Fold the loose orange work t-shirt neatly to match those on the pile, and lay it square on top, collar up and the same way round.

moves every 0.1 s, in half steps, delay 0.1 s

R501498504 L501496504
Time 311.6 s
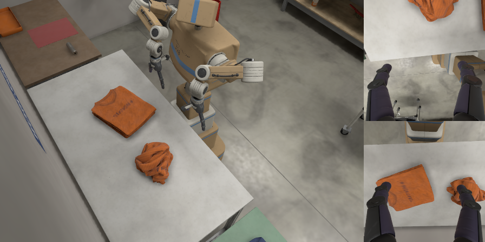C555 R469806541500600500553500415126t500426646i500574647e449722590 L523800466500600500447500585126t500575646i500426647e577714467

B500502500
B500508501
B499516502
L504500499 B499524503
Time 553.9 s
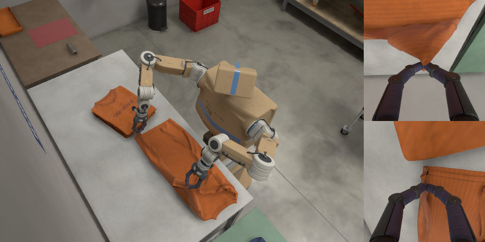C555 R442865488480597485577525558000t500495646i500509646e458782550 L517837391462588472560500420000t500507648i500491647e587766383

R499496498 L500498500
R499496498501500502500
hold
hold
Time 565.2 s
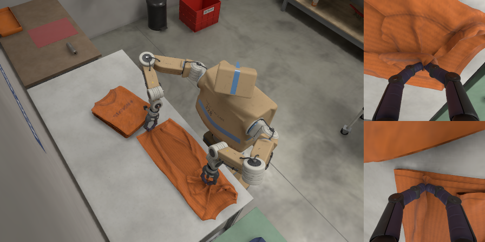C555 R457878500479597484577526558000t500495646i500509646e456789557 L543868409495600493586500448000t500507648i500491647e581773382

R505502503 L509508504
R507504504 L514516504503496497500
R508506506 L516520506506496498500
R509508508 L518522505506496498500
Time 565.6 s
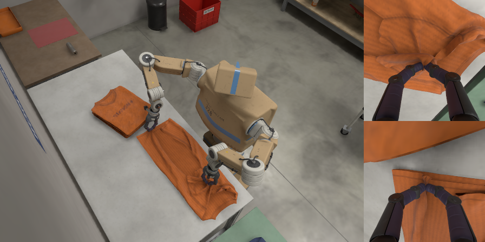C555 R458880501479597484577526558000t500495646i500509646e456790557 L546872410497600495587500451000t500507648i500491647e581776381

R509508508501500502500 L520522505505496496500
R509506508 L518522505505494496500
R506506507 L516522506505494496500
R505506505 L514518506
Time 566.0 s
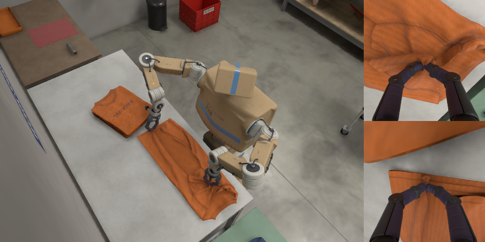C555 R459882502479596484577526558000t500495646i500509646e456791557 L549877411500600499589500454000t500507648i500491647e582780379

R505504505 L511512503504498499500
hold
L504500501
hold
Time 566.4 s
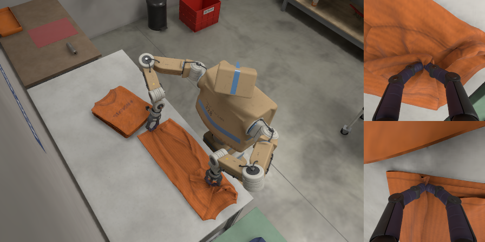C555 R460882503479596485577526558000t500495646i500509646e456792557 L550879411500600500589500454000t500507648i500491647e582782378

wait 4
R503498503t500530479i500458469 L502498501t500482490i500525487
R505498503t500516489i500473484 L503498503t500492494i500513492
Rt500494498i500498497 Lt500506498i500497498
R502498501t500484500i500512501 Lt500513499i500489500
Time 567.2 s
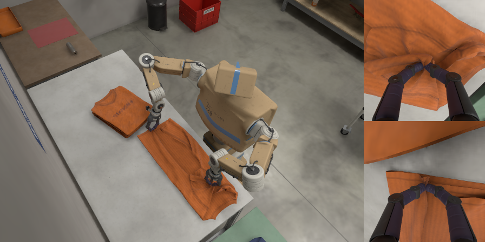C555 R460882503479596484577526558000t500491645i500508645e456792557 L550879411500600500589500454003t500510646i500491646e582782378

Rt500483501i500515501 Lt500513500i500487501
Li500490501
Rt500496501i500505501 Lt500502500i500496500
hold
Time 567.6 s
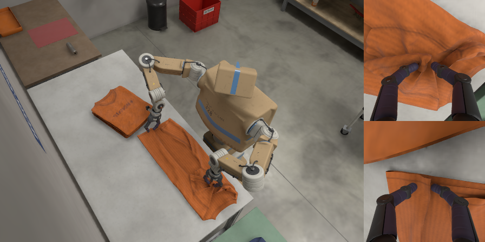C555 R460882503479596484577526558027t500477647i500522647e456792557 L550879411500600500589500454024t500521646i500480647e582782378

Rt500501500
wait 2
R501488502501500498500 L502490501
R499476502503500495500 L502478501
R499464502505500495500e504472505 L505466503
R498458501504500493500e508468498 L505458505500502500500
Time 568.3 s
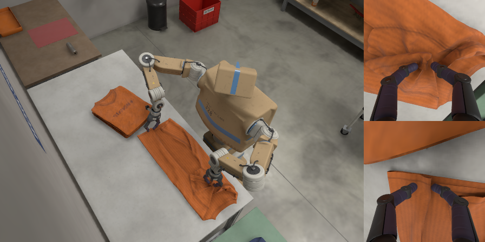C555 R459879503481597486578523558027t500478646i500521647e456789558 L550875411500600500589500454024t500521646i500480647e583779378

R495454497506500492500 L502454508500512500500
R491454496507500490500e510462491 L500454508500522500500
R488456493507500490500e511460487 L499456511498526499500
R487458489508500491500e509466481 L499458511498524499500
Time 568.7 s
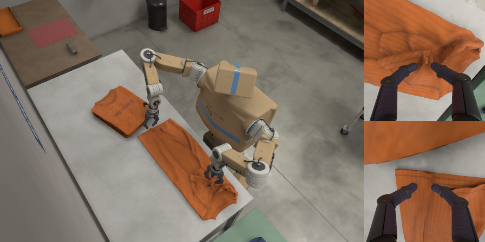C555 R458871503487599490579516559027t500478646i500521647e458781558 L551867413500600500584500445024t500521646i500480647e585773380

R488464489507500494500 L497464511500520500500
R493474491505500495500 L498474509502514499500
R499486496 L502486506500508500500
R500492500 L503494503
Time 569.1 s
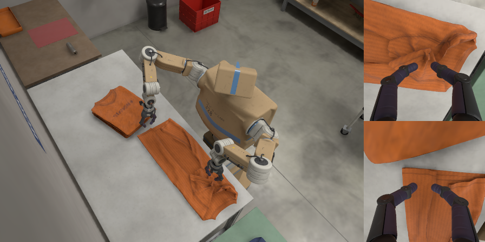C555 R456865501492600494580510560027t500478646i500521647e459777555 L550861415500600500576500435024t500521646i500480647e586769382

hold
hold
hold
R504498499
R503498497 B500498500
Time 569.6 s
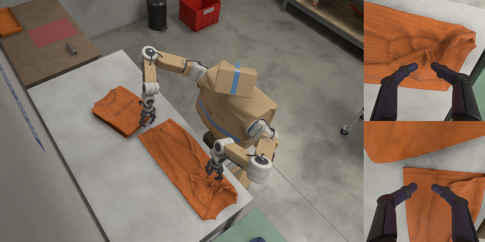C555 R456864501492600494580510560027t500478646i500521647e459777555 L550861415500600499575499434024t500521646i500480647e586769382

R505498495 B499497500
R505498495 B499496500
R507498494 B499495500
R507498490 B499494500
